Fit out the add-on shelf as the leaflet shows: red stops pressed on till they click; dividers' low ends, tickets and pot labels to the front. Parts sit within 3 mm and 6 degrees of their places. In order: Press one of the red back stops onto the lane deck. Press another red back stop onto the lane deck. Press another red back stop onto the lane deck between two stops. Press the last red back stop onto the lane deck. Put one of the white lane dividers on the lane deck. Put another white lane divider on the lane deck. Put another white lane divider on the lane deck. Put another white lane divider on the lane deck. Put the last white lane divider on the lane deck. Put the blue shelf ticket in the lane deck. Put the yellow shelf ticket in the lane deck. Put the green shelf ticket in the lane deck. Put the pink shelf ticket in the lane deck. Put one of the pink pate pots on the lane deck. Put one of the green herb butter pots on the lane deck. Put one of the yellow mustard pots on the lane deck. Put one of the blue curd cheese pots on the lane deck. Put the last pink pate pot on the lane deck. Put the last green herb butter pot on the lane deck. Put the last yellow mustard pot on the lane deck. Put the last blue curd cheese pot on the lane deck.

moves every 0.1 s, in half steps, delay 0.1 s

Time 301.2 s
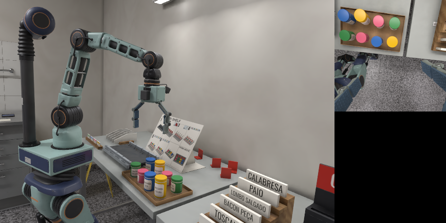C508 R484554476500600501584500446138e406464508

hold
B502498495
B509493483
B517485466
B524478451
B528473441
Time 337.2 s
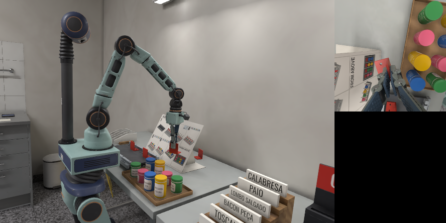C508 R507589552500600500444500417003e443464527

R431510576499516502500
R434514579501516502500
R438518580502516501500
R440520581502518501500
R439518583502518501500
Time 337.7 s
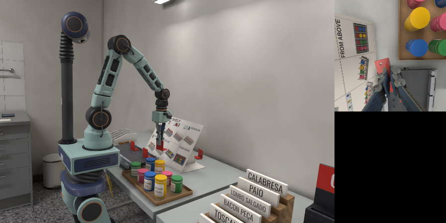C508 R489593573500600499432499427003e439464533

R439518583502516501500
R437518582501516502500
R437520578501514502500
R430526570502514501500
R426530556502512501500
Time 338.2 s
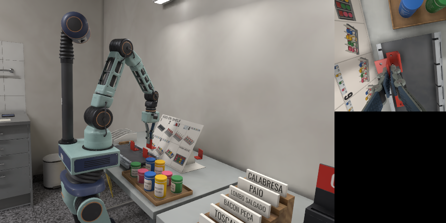C508 R472599595499600499422499438003e440467544

R427532538502508501500
R448528523e502508523
R472522511
R491512504
hold
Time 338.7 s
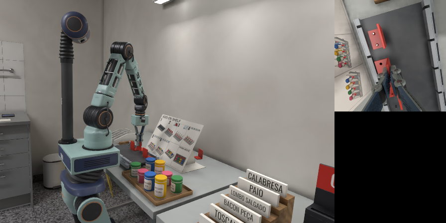C508 R458606602499600500419499442003e440469550

hold
hold
R501508498
R501516498498502499500
R500522500
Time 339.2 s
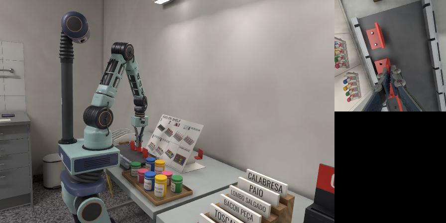C508 R458608602499600499418499442003e440469551

R499522502501500498500
R500524500
R500522500
R500526500
R502532501
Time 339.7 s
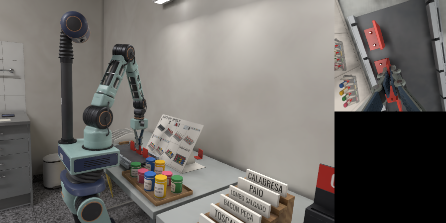C508 R458611602501600500418501442003e441470554

R502534501
hold
hold
R500514500
R500498500
R500494500
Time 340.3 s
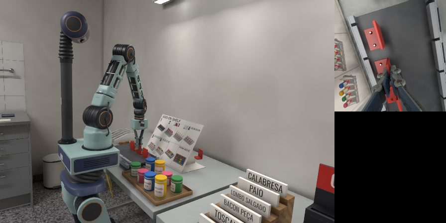C508 R458611602500600500418500442003e441470553

hold
hold
R500494500500500500512
hold
hold
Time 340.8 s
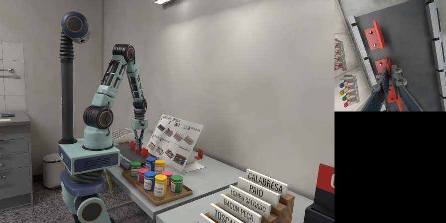C508 R458610602500600500418500442018e441470553

hold
R500494500
R500480500
R506458500
R515438500
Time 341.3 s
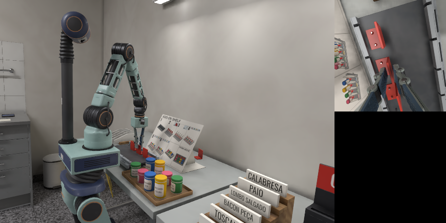C508 R458606602500600500418500442018e439468550

R530426504500502500522
R552422508500504500500
R568422509499506502500
R572422510
R572422510498506499500
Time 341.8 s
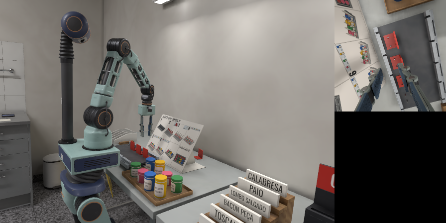C508 R472584604499600500417500445040e437465541

R574426510498508499500
R580430512500508500500
R584434513500508500500
R585438516500510500500
R582440517500510500500
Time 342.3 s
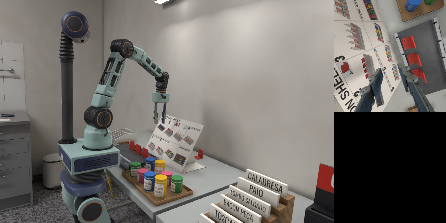C508 R494564608499600500413499451040e443467543

R585442516499510498500
R589444515501512498500
R593454518500512500500e560536529
R599466517500510500500
R603484519500508500500
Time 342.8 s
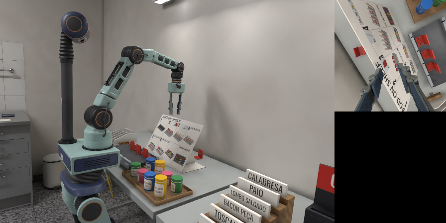C508 R519550613499600500408499460040e457476551

R600506520501506498500
R595532518501506498500
R587558516
R573580514
R559590512
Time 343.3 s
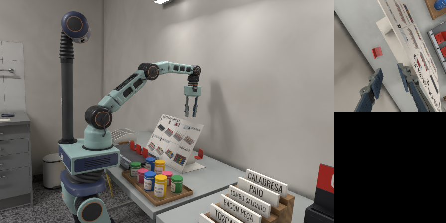C508 R543560617498600500407499464040e476496562

R549598510
R541598509
R535600508
R533600507
R531600507
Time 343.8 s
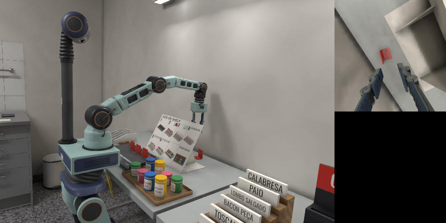C508 R554587620499600500407499464040e485513566

R531596507
R525578507
R517554505
R510528503
R504510501
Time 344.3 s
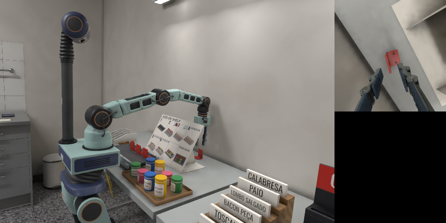C508 R560605621499600500407499464040e490528569

hold
R500500500
hold
R502506499500500500480
R504518493500502500500
R505534491
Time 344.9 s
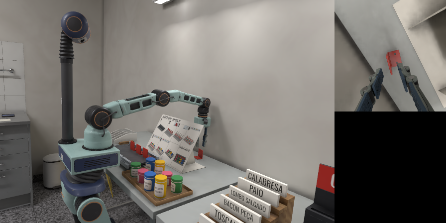C508 R560607620499600500407499464029e490528568

R504548493500502500500
R503552497
R502544499
R500526500
hold
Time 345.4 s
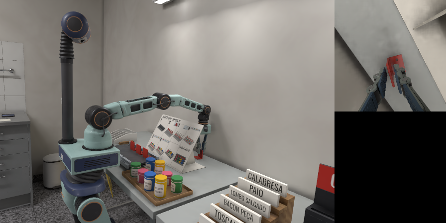C508 R561619619499600500406499465020e492533569

R499502502
R500500500
R500500500500500500480
hold
hold
hold
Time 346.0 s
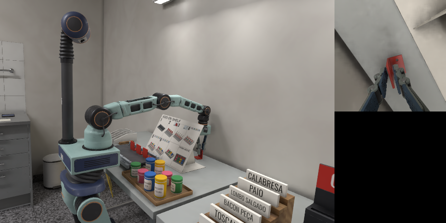C508 R561619619499600500406499465006e492533569

hold
hold
hold
hold
R500486500
